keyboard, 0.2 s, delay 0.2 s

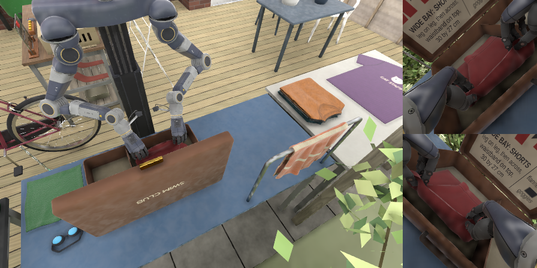R -278 945 602, 10 100 0, 66 -7 -75, 0, tips 20 51 119, 25 63 127, 5 55 125, -12 56 119, -28 52 109. L -118 947 683, -6 99 -8, -22 7 97, 4, tips 17 -32 124, 22 -51 126, 3 -51 125, -13 -47 121, -28 -59 109. Base. Camera 1806, 2 79 61, 100 -2 0

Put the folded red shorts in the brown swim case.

L> x4
